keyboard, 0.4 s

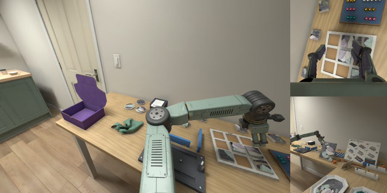R 529 413 365, 50 85 14, -16 26 -95, 76. Base. Camera 528, 0 47 88, 100 0 0

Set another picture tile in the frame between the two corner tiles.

> a74 r8 w49 i19 q15 l11
